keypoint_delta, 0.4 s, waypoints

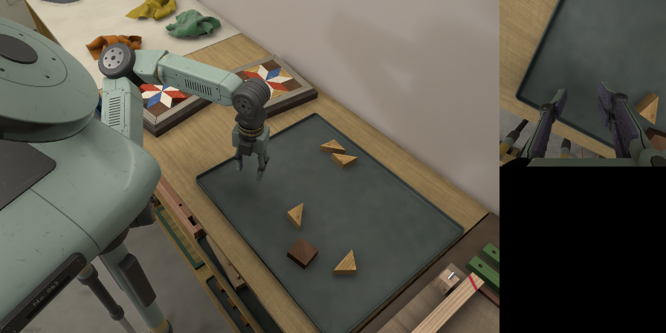R -2 798 680, -1 100 0, 94 1 -35, 50. Base. Camera 882, 0 76 65, 100 1 0

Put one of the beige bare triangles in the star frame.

R607511395501501490506500510 B500500500
